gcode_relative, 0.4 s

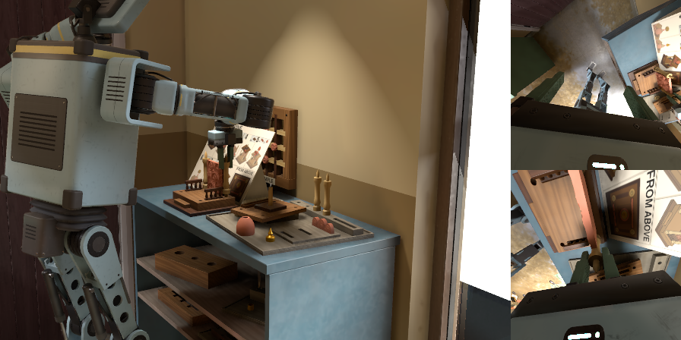R 446 -184 155, 1 -1 -100, 94 -35 1, 23. L 333 294 421, 0 0 -100, 46 -89 0, 110. Base. Camera -1262 -1600 610, 78 59 -21, 60 -80 0

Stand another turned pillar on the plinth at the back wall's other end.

T1 G91 G1 X-0.9 Y-0.4 Z-9.1 A0.0 B0.0 C0.0 S0.0
